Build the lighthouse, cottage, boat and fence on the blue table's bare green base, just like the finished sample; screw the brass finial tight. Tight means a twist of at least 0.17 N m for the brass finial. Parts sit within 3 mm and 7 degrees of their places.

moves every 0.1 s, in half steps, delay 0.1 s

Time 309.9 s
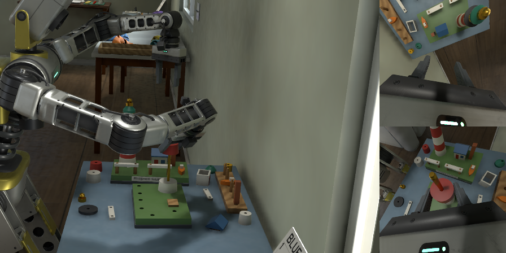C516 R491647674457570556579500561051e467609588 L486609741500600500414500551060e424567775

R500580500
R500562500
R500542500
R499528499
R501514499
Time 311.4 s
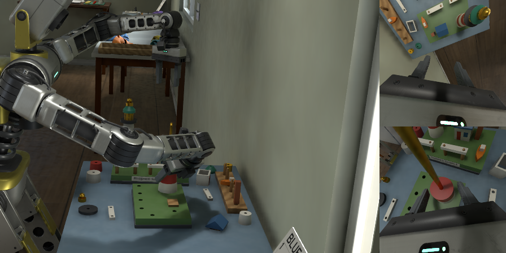C516 R492667673457570557579500561069e465617592 L486609741500600500414500551060e424567776

R525454463
R515450453
R493448441500502500500
R462462444500504500500
R428486465501506501500
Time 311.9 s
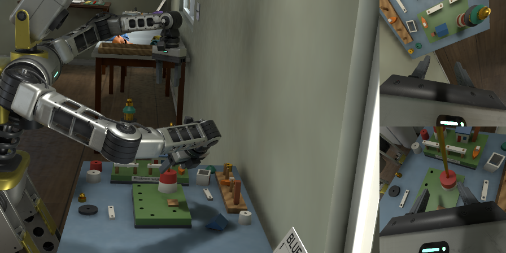C516 R494654660458571557580499560069e465612582 L486609741500600500414500551060e424567776

R405508487501506501500
R401518502501506501500
R401520514502508504500
R403522523502508504500e475510468
R404522530503508503500
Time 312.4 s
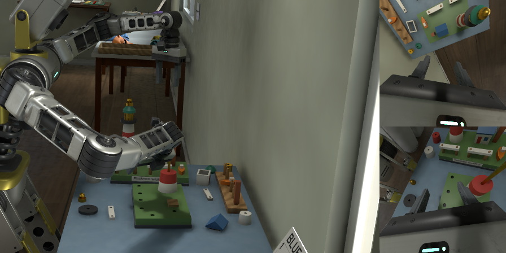C516 R471657658461570560584500555069e455615564 L486609741500600500414500551060e424567776

R407520536503510503500
R412518543503512503500
R416516550504512501500
R419516558504514501500
R424516565503514503500
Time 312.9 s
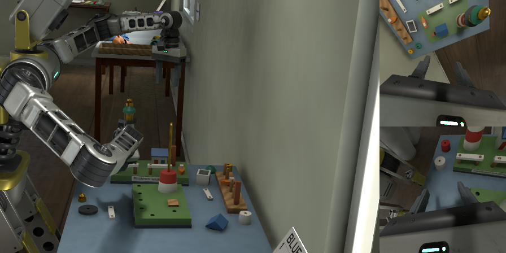C516 R444662671467567567589500545069e451619563 L486609741500600500414500551060e424567775

R432514574503516503500
R445516580506516503500
R462524583506516503500
R482532582504518501500
R496534571504516501500
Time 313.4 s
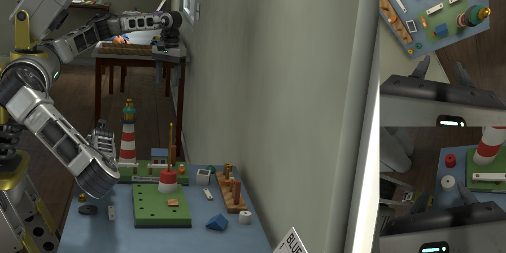C516 R429667690474563573594500533069e452633579 L486609741500600500414500551060e424567775

R504528551503512500500
R508520527501508499500
R504510510
hold
hold
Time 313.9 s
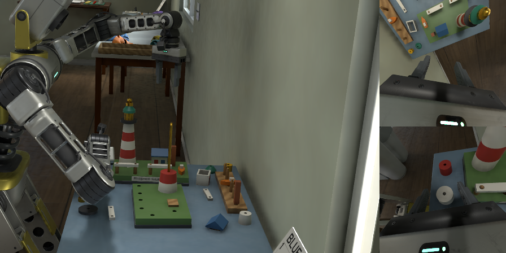C516 R429673702481562577597500524069e448641589 L486609741500600500414500551060e424567775

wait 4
R501518501500500500490
R501536501
R500540500
R500536500
R500522500
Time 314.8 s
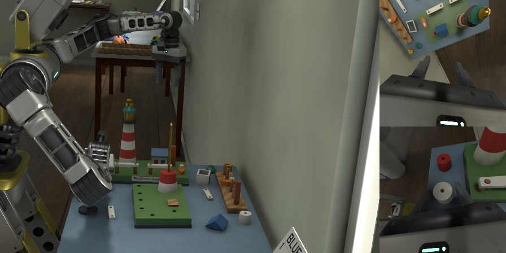C516 R430680703481562577597500524059e446643589 L486609741500600500414500551060e424567776

hold
hold
R500500500500500500460
R500500500500500500460
R500500500500500500460
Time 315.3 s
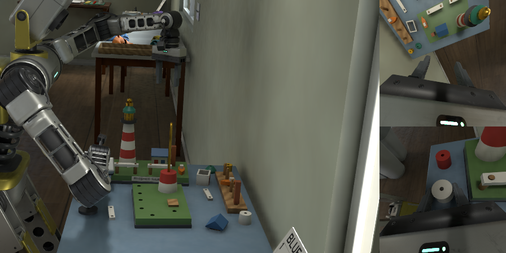C516 R429682703481561577597500524046e445643589 L486609741500600500414500551060e424567776

R500500500500500500490
R500498500500500500490
R500482497500500500490
R500462494e514488494
R502440483e521478484
R509424473e522470474
R523416470e529458472
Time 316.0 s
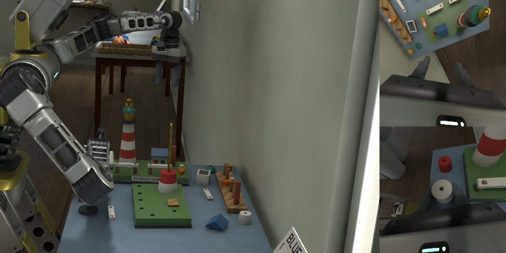C516 R430674701481562577597500524046e448641587 L486609741500600500414500551060e424568775

R538416472e535448475
R548416476e538444478
R555416480e535442481
R559420482e529442481
R562422482
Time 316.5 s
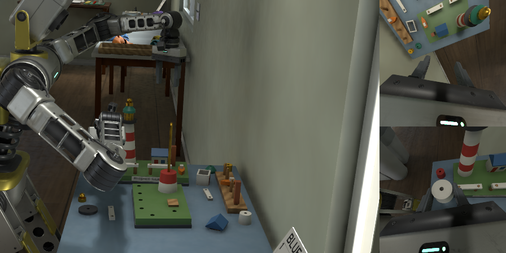C516 R440651693481562577597500524046e456627580 L486609741500600500414500551060e424568775

R565426482
R567428482
R570430479
R572432477
R576438476
